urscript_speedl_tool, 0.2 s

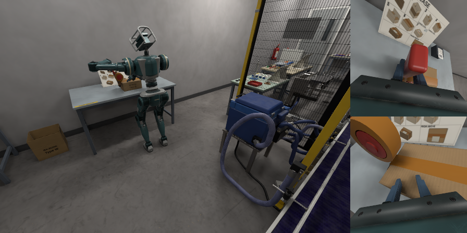R -644 608 1982, -72 60 34, 42 0 91, 38. L -824 465 1949, -18 65 74, 77 -37 51, 22. Base. Camera 1503, 0 51 86, 100 0 0

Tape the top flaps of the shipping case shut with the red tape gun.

speedl(in_tool([0.000, 0.000, 0.000, 0.00, 0.00, 0.00]), a=5) # right
rq_move(167) # right
speedl(in_tool([0.001, 0.005, -0.003, 0.02, 0.00, 0.00]), a=5) # left
rq_move(255) # left
set_base([0.000, 0.000, 0.00])
